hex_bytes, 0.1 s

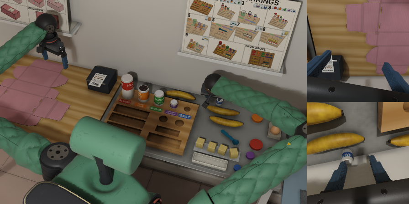R 295 1281 1234, 14 88 46, -96 0 29, 48. L -446 1115 1298, 0 100 0, -85 0 52, 110. Camera 1359, 0 73 68, 100 -1 0

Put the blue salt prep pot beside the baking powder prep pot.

7DD79084A8107E37F08F3800800800800800800000
